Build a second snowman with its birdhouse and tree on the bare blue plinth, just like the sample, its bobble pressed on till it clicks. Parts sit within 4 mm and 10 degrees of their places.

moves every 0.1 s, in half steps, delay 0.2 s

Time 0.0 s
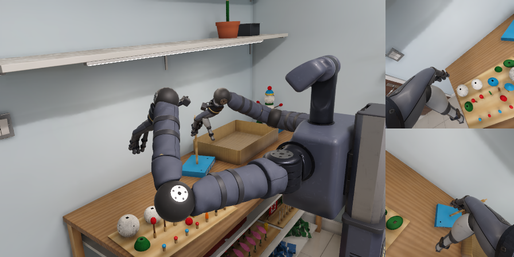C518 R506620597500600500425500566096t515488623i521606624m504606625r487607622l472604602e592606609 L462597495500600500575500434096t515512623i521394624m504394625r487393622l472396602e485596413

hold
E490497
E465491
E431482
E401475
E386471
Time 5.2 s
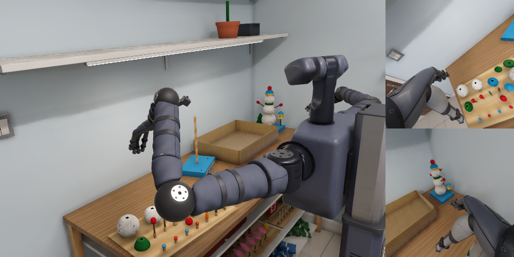C518 R667625703431571513518500598096t515488623i521606624m504606625r487607622l472604602e692594593 L462597495500600500575500434096t515512623i521394624m504394625r487393622l472396602e485596413

hold
hold
hold
hold
R473502478502494494500
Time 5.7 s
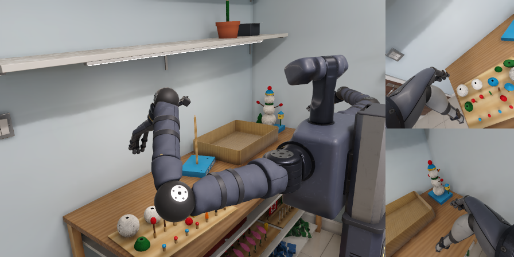C518 R668626704431571514519500598096t515488623i521606624m504606625r487607622l472604602e692594594 L462597495500600500575500434096t515512623i521394624m504394625r487393622l472396602e485596413

R444504454503486488500
R427504438505480487500
R421506432506478485500
R417508431505478483500
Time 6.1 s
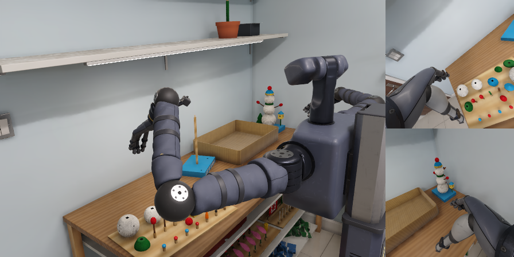C518 R660626698434574511513497599096t515488623i521606624m504606625r487607622l472604602e695592590 L462597495500600500575500434096t515512623i521394624m504394625r487393622l472396602e485596413

R417508431505478483500
R417506431506478485500
R417508431506478485500
R417508431504478485500
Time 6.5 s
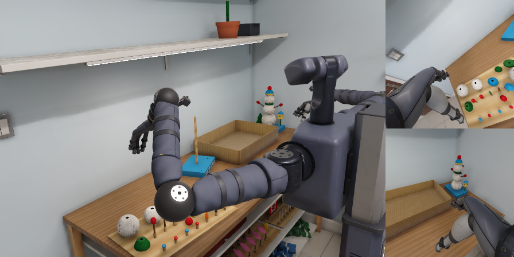C518 R643628683443582504496492600096t515488623i521606624m504606625r487607622l472604602e700586582 L462597495500600500575500434096t515512623i521394624m504394625r487393622l472396602e485596413

R419508431505478483500
R417506431505478483500
R417506431504478485500
R417508431506478485500
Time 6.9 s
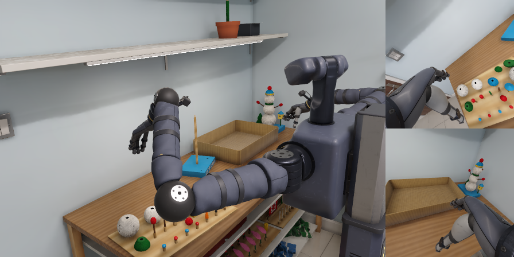C518 R626630668453588499479490597096t515488623i521606624m504606625r487607622l472604602e700580580 L462597495500600500575500434096t515512623i521394624m504394625r487393622l472396602e485596413

R417508431506478485500
R417508431505478483500
R417508431505478483500
R417508431506478485500
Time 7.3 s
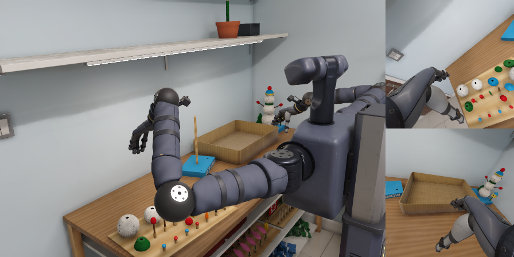C518 R608632652465594497462489592096t515488623i521606624m504606625r487607622l472604602e697576582 L462597495500600500575500434096t515512623i521394624m504394625r487393622l472396602e485596413

R417508429506478485500
R417510429505478483500
R415510430505478483500
R415510430505478483500
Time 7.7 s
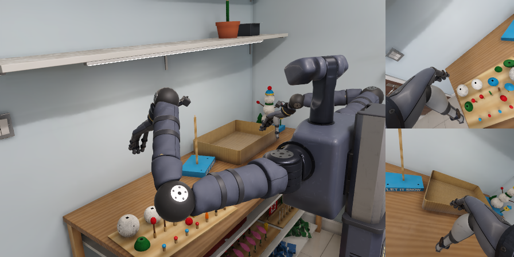C518 R590634637478597496447491584096t515488623i521606624m504606625r487607622l472604602e692582591 L462597495500600500575500434096t515512623i521394624m504394625r487393622l472396602e485596413

R417508431506478485500e406622569
R419508431506478485500e386608559
R421508432506480483500e373588550
R433506441506484485500
